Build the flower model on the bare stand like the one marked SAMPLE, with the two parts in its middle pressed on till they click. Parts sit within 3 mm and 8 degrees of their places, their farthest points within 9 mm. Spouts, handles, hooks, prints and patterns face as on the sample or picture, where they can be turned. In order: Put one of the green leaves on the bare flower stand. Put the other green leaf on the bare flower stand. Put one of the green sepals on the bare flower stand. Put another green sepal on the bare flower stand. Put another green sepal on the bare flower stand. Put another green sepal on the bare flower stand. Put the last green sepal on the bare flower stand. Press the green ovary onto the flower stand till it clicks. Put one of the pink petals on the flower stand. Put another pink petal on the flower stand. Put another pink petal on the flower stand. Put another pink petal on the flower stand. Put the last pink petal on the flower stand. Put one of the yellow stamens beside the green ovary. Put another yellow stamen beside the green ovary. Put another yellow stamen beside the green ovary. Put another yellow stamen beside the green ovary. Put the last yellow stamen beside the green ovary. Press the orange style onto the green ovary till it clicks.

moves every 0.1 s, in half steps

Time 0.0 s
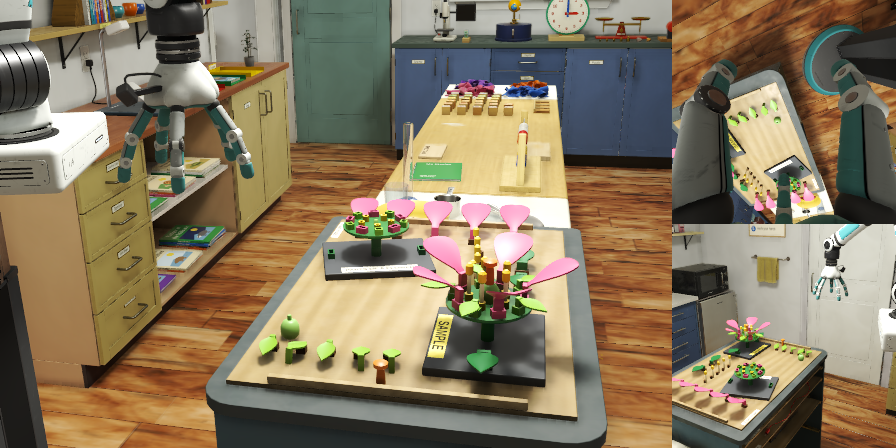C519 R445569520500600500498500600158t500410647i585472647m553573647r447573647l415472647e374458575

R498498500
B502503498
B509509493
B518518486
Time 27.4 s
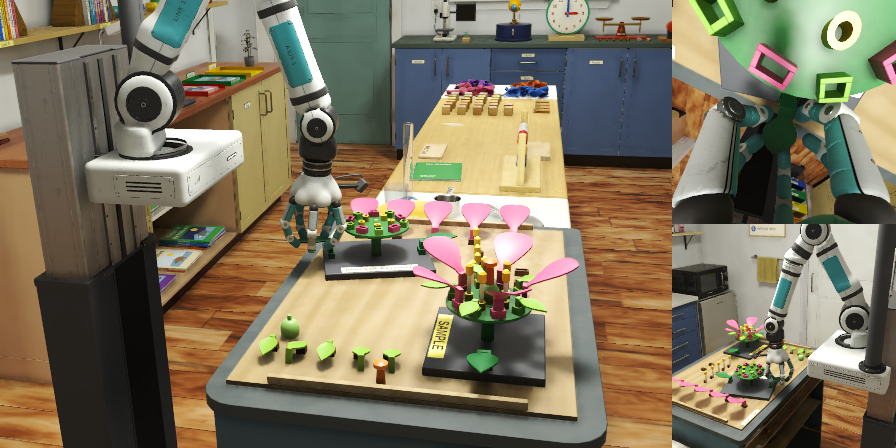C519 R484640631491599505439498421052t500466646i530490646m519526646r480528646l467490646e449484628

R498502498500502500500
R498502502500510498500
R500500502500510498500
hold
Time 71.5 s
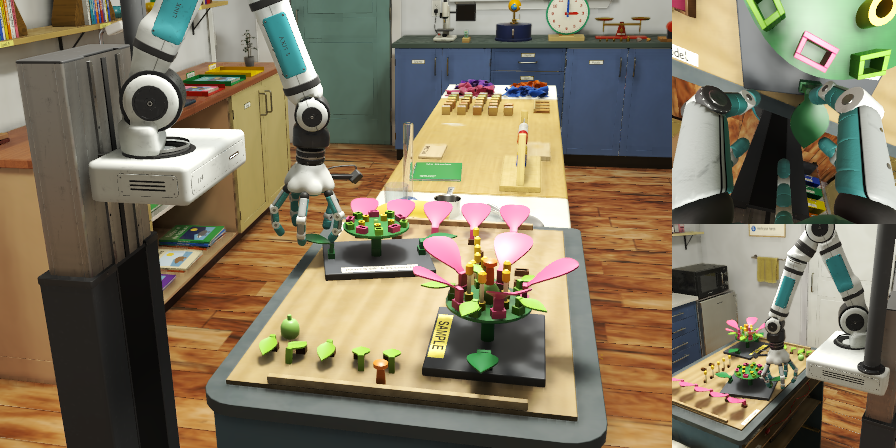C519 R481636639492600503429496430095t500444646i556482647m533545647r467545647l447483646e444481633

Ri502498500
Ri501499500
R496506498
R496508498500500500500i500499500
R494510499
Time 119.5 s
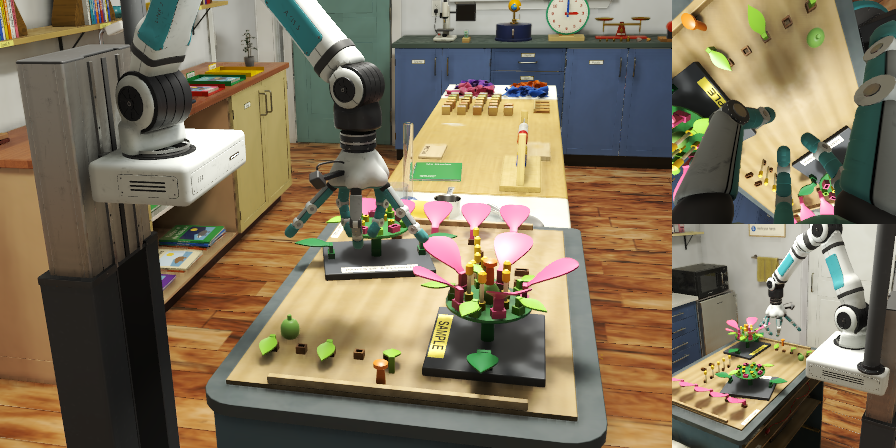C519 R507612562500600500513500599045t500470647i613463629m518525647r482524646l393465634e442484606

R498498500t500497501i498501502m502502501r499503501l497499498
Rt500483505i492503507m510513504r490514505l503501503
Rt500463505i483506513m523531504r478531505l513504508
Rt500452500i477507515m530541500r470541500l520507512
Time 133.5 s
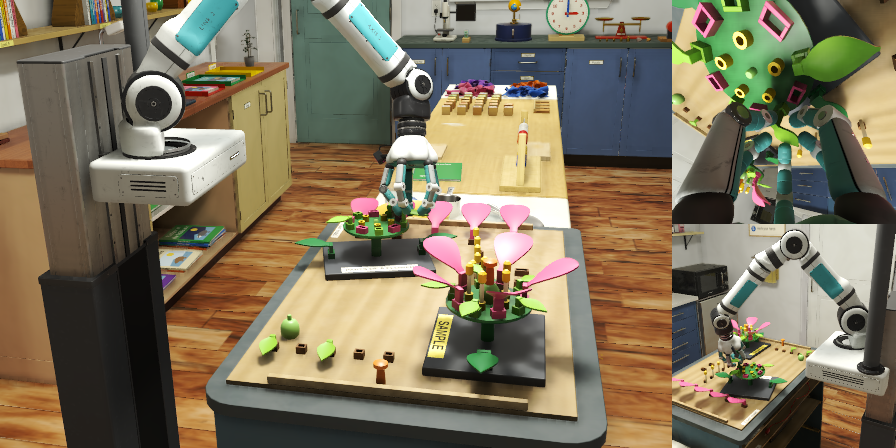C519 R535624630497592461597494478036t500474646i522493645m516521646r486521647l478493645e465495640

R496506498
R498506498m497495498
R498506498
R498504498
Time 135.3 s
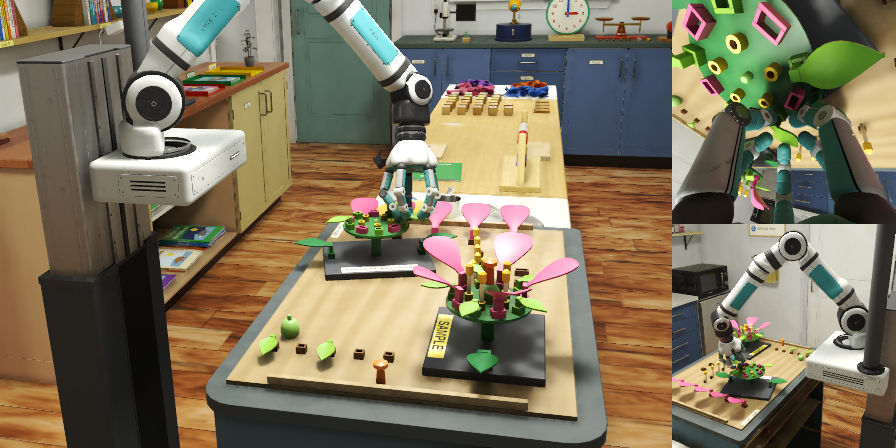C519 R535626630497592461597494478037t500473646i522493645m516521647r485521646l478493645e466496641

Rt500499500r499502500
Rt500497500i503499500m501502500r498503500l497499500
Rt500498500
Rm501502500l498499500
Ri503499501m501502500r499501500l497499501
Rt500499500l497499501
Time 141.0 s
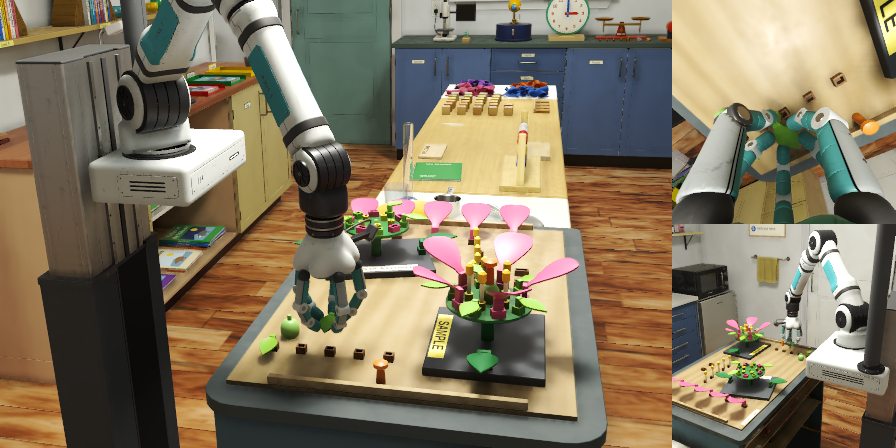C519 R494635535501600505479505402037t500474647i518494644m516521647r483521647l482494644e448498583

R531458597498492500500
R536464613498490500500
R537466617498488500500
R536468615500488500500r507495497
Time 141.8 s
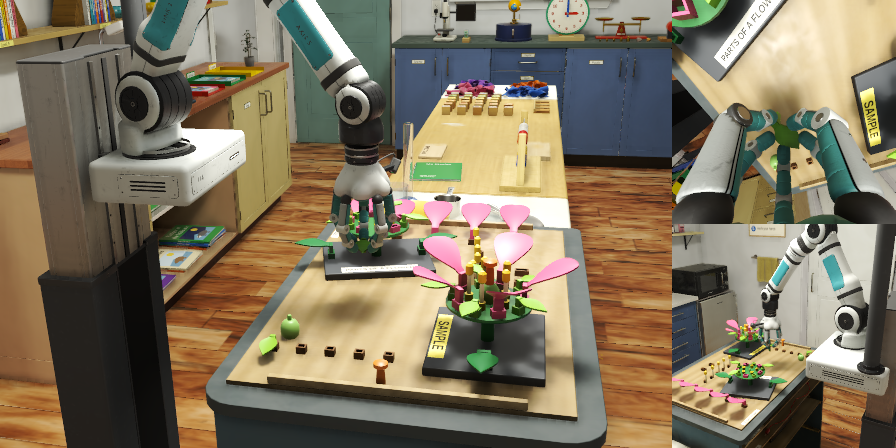C519 R510621584500600502494502400038t500474647i518494644m516521647r484522647l482494644e446484611

R534468615500490500500
R536470615500488500500
R534474609500490500500i499501499m492495496
R524496592500492500500
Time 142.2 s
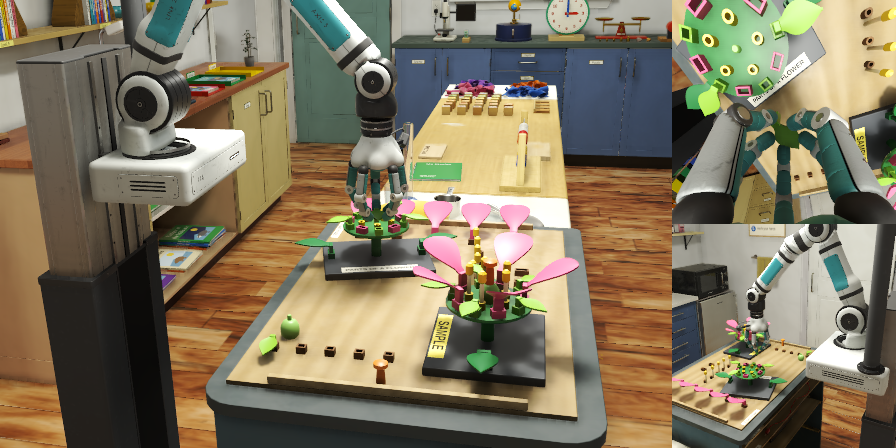C519 R517615608500600500501500400038t500474647i518494644m516521647r484522647l482494644e445482621

R511518569500492498500
R502530538
R497528512502498500500
R498516498
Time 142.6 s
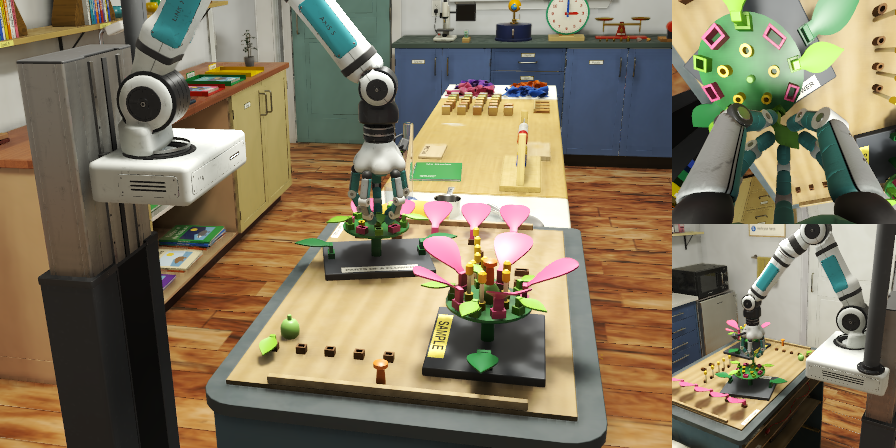C519 R518621616500600500505500400038t500474647i518494644m516521647r484522647l482494644e449484624

hold
hold
hold
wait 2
R496498496
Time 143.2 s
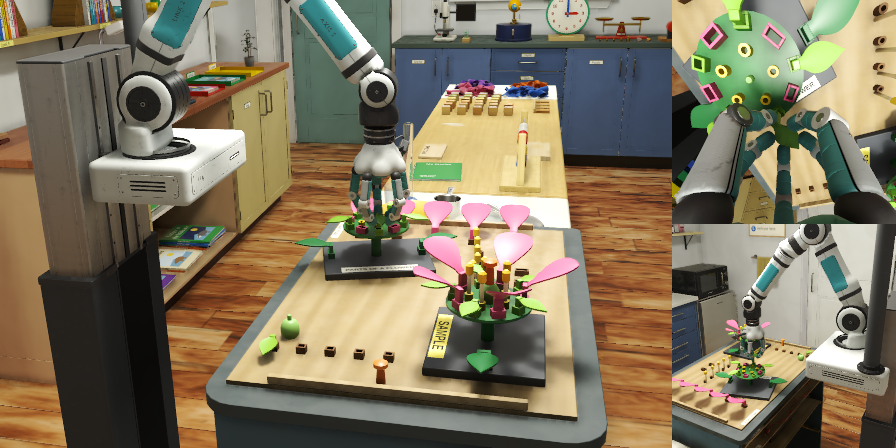C519 R518622616500600500505500400038t500474647i518494644m516521647r484522647l482494644e449484624

hold
hold
hold
R500500496500500502500i499499500m493495497r507496497l502500499
R499502494502500504500
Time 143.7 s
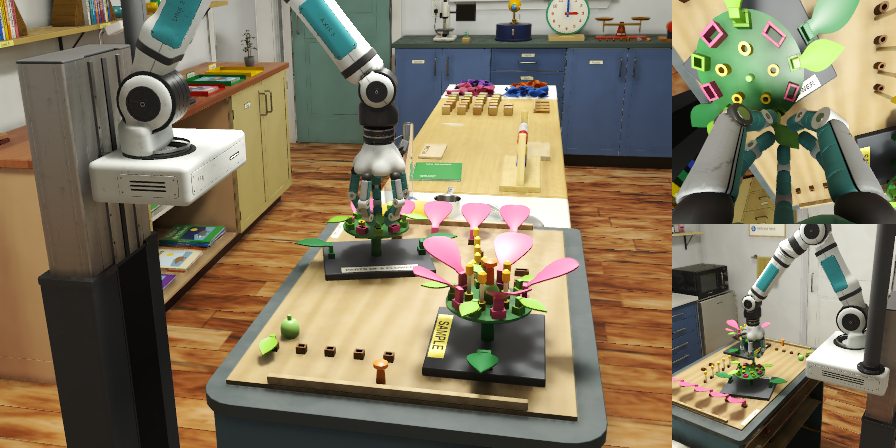C519 R518622615499600500505500400038t500474647i518494644m516521647r484522647l482494644e450484624

R498506496
R498510498
hold
hold
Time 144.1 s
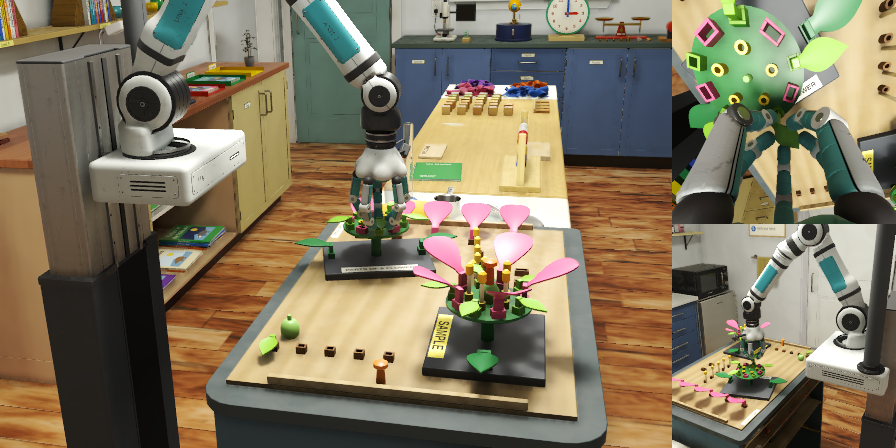C519 R518623615498600501505501400038t500474647i518494644m516521647r484522647l482494644e451485623

Ri499501499l502501499
hold
R496500498t500508496i497502498m491493496r508494496l504502498
R496506498t500511494i493503496m488489493r511489493l508503495
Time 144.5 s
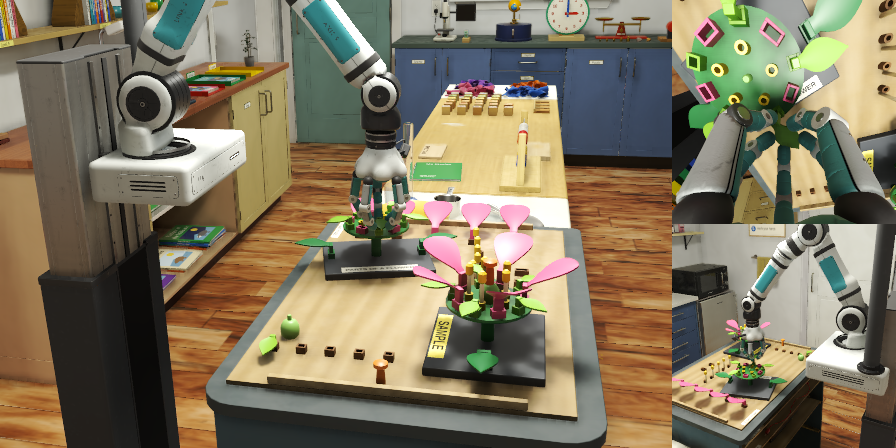C519 R518623615498600501505501400038t500474647i518494643m516521647r484522647l482494644e451485623

R498512500t500512495i492503496l509503495
R498512500t500511495m487488492r512488493
R498508498l507502496
R498504498
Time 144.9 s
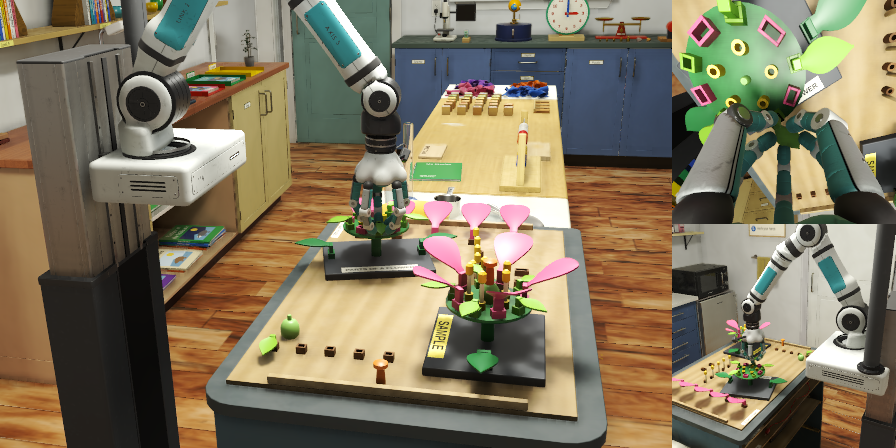C519 R518626615498600501505501400037t500475646i516495643m516521647r484522647l483495643e453486623

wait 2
R498502498t500505498i497501499m493494497r506494497l503501499
Rt500500501i499500500m500499500r500499500l501500500
Rt500499500i501500500m500501500r500501500l499500500
Rm500501500r500501500
R498488498t500499499i501500499m500501499l499500499
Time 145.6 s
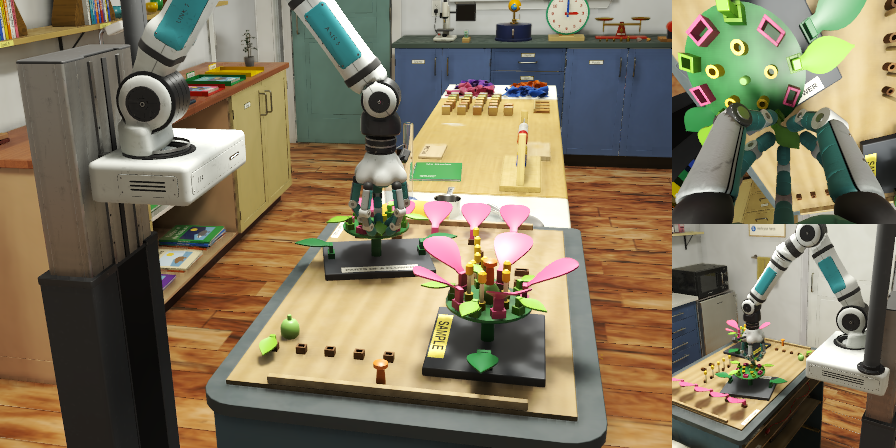C519 R518626615498600501505502400040t500473647i518495643m517523648r482523647l482494643e453486623

R495470492i501499500m501501500r500501500
R482462468500502500500t500497499i503499500m502502499r499503499l497499500
R465466439500504500500t500497500i504498501r499502500l496498501
R446486411502508500500i507498502m501502499r499501499l493497502
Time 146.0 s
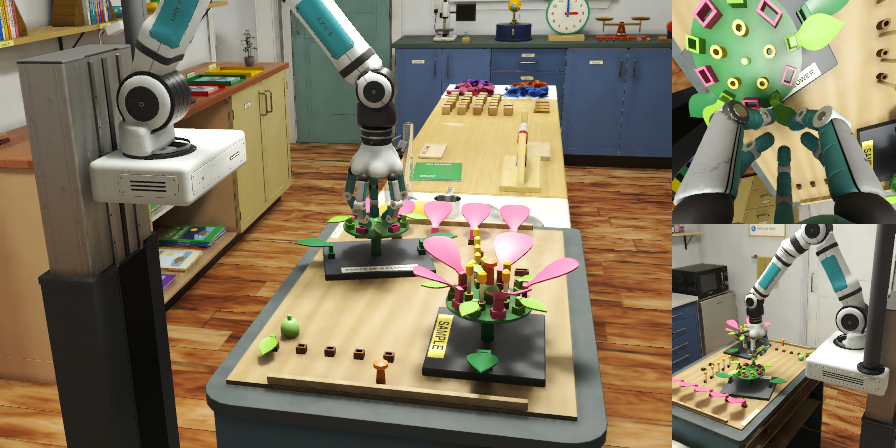C519 R515620609498600501503501400044t500471646i520494643m518524647r482525647l480494643e447483622

R430504395502510500500i507497503m500501500l493498503
R424514387502512500500i506498503l494498503
R423516386500512498500i505498502l496499502
R423518386500512498500
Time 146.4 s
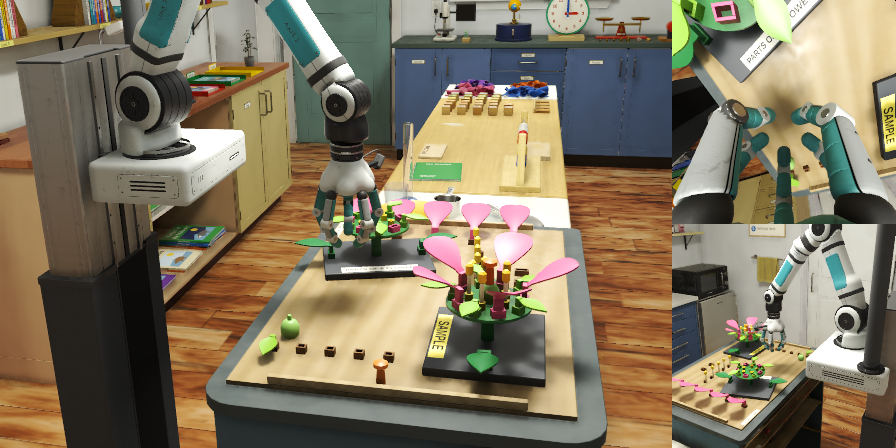C519 R500622585499600504495504400046t500470646i527491646m519525647r482525646l473491646e441482613

R422518388500512500500
R422516388500512500500l499499500
R423516386500512500500
R423518386500512500500
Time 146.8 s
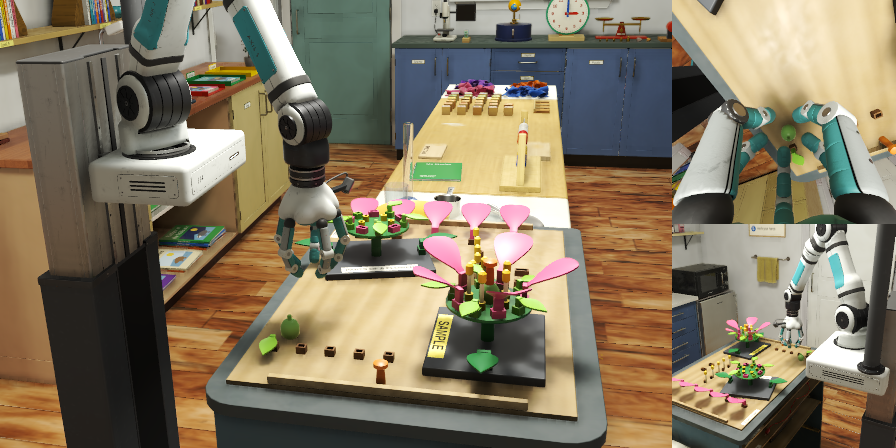C519 R483626561500600505486505401046t500470646i529491646m519525647r482525646l472491646e438484602

R426522387500512500500
R430536395500512500500
R442554408500510500500
R466566441498506500500
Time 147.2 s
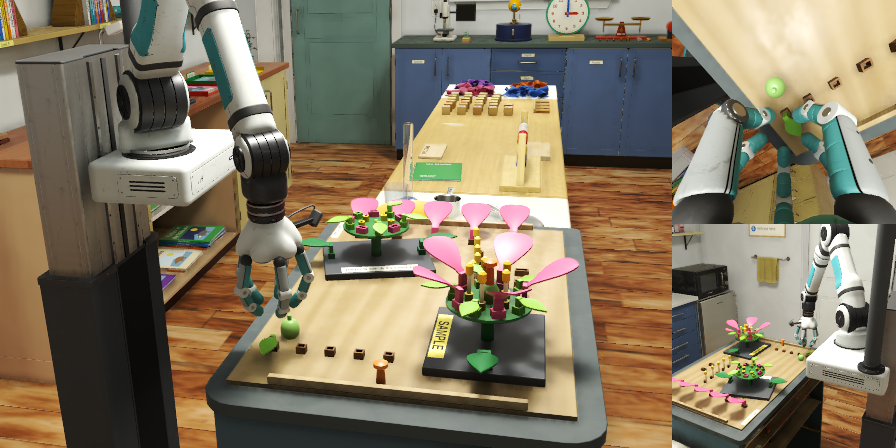C519 R469634539501600506477507403046t500470646i529491646m519525647r482525646l472490646e436490586

R489566473498504500500
R501554494
R502536502
R498518504
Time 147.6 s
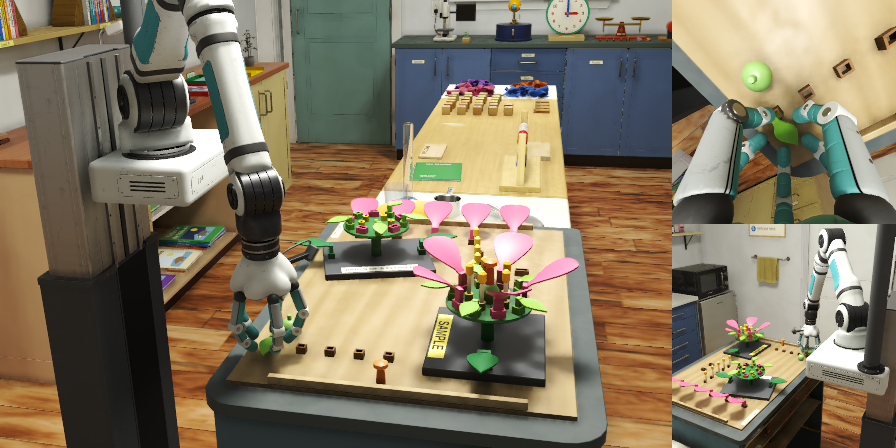C519 R468646535501600506476506403046t500470646i529491646m519525647r482525646l472490646e439497578

hold
hold
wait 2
R500498502
R500498504
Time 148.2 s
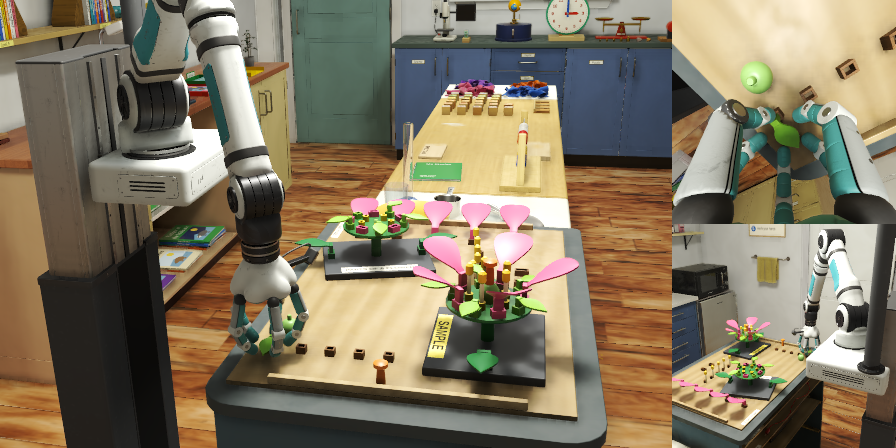C519 R468646535501600506476506403046t500470646i529491646m519525647r482525646l472490646e439497578

hold
hold
hold
R498500502t500502500i497501500m498497500r502498500l502501500
Rt500504500i496501500m497496500r504495500l504502500
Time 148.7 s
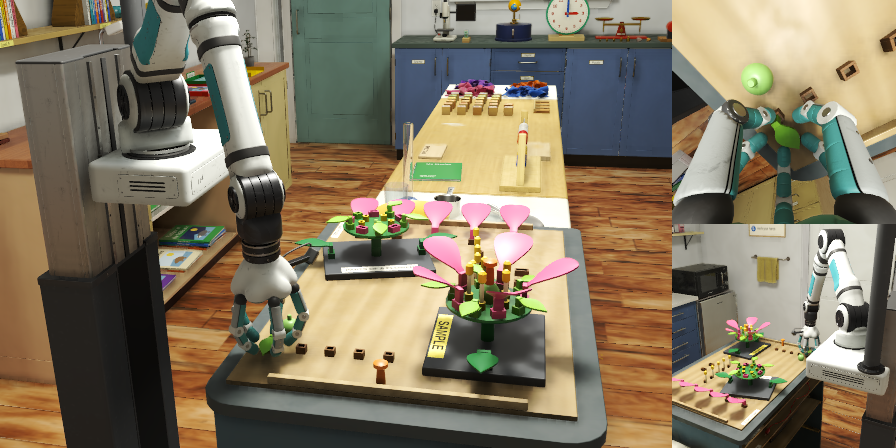C519 R468647536501600506476506403044t500471646i528491646m518524647r482524646l472491646e440497578

R498500504i496501500m497496500r505493500
Rt500504500i495502500m497496500r502497500l504502500
Rt500499500i495502500m499500499r499501500l504501500
Rl504501500
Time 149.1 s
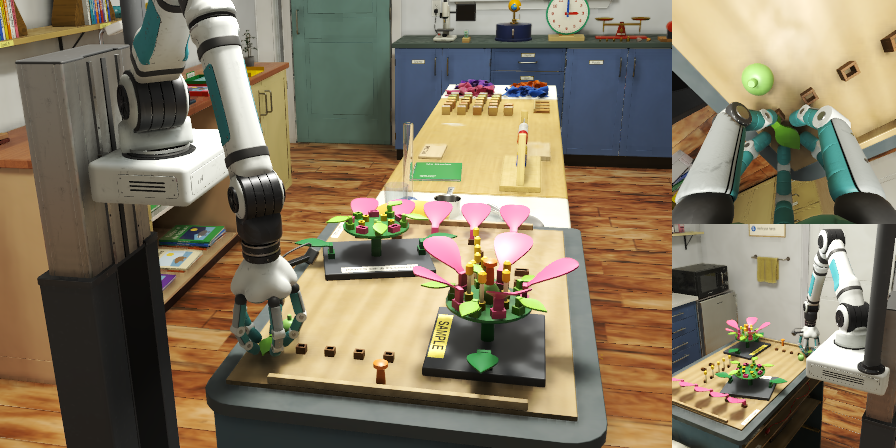C519 R468647536501600506476506403041t500473647i522493647m517523647r483523647l477493646e440497578

R500496502t500503499i498501499m496495498r504495498l502501499
R500492500t500506498i496501497m494492496r506492496l504501497
R498486500t500506498i496501497m494491497r507491496l504501497
R498482500t500506498m494493497r506493497
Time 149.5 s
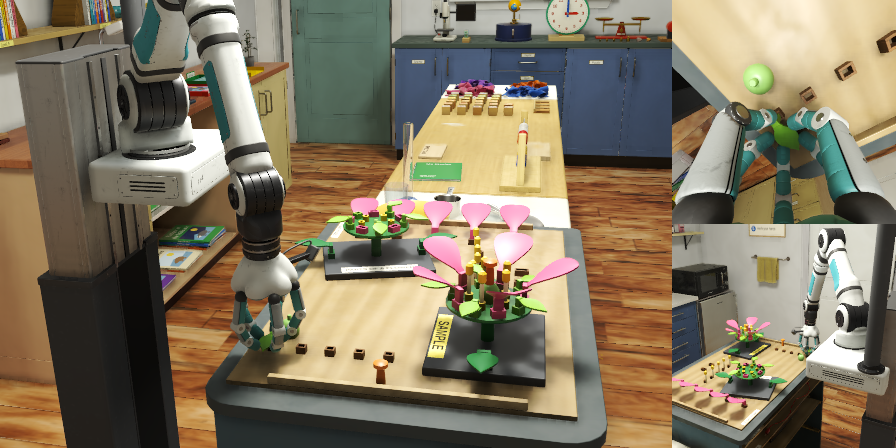C519 R468645536501600506476506403038t500473647i519494644m516521646r484521646l481494644e439497579

R498478500500496498500m494494497
R498472504500490500500
R504464516500472500500m494495497r506495497
R509460531498450500500
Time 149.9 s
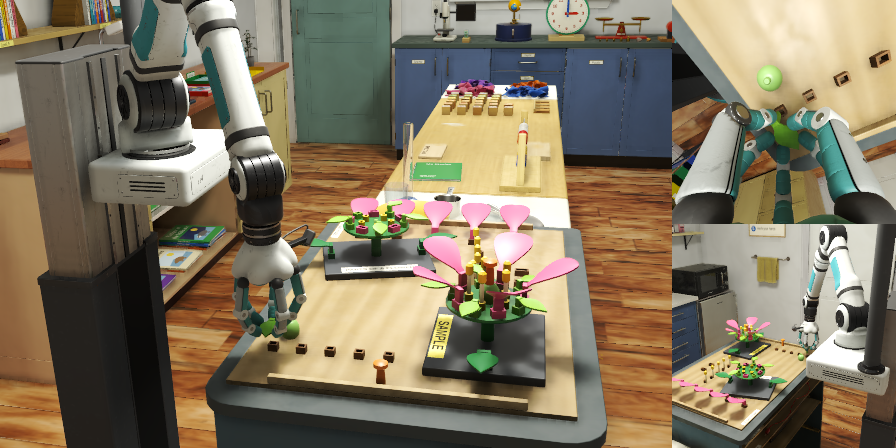C519 R469638538501600506491506401037t500472647i519494644m516521647r484521647l481494644e438493583

R519464560498428500500
R527470588500414500500
R533474599500408500500
R533474601500406500500
